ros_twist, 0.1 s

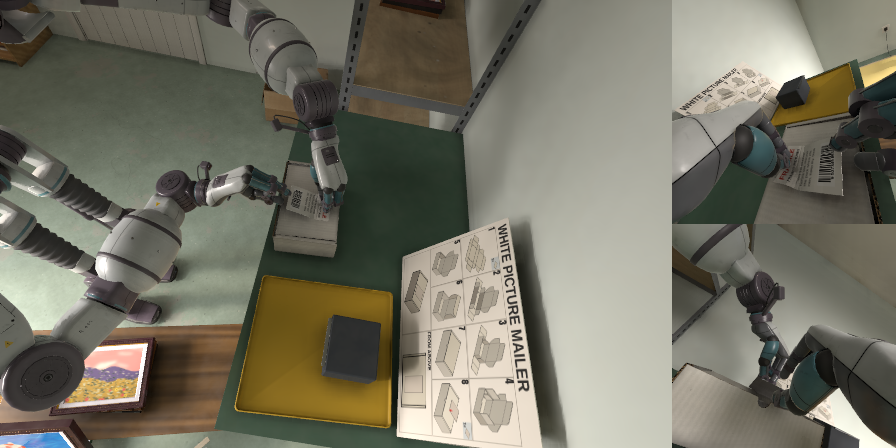R 657 36 965, 92 6 -38, 38 -4 92, 12, tips 22 33 153, 24 76 155, 9 55 91. L 773 45 948, 10 -15 -98, -55 82 -18, 0, tips 20 -54 152, 25 -66 155, 9 -56 79. Base. Camera 776 -448 1692, 3 51 -86, 98 14 12

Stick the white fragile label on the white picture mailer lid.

right_twist: {linear: {x: -0.106, y: 0.014, z: -0.066}, angular: {x: -0.06, y: 0.00, z: 0.05}}
right_gripper: {position: 0.007}
right_thumb: {thumb_x: -0.001, thumb_y: 0.014, thumb_z: -0.001}
right_index: {index_x: 0.000, index_y: 0.000, index_z: 0.000}
right_middle: {middle_x: 0.000, middle_y: 0.000, middle_z: 0.000}
left_twist: {linear: {x: 0.000, y: 0.000, z: 0.000}, angular: {x: 0.00, y: 0.00, z: 0.00}}
left_gripper: {position: 0.000}
left_thumb: {thumb_x: 0.000, thumb_y: 0.000, thumb_z: 0.000}
left_index: {index_x: 0.000, index_y: 0.000, index_z: 0.000}
left_middle: {middle_x: 0.000, middle_y: 0.000, middle_z: 0.000}
cmd_vel: {linear: {x: 0.000, y: 0.000}, angular: {z: 0.00}}
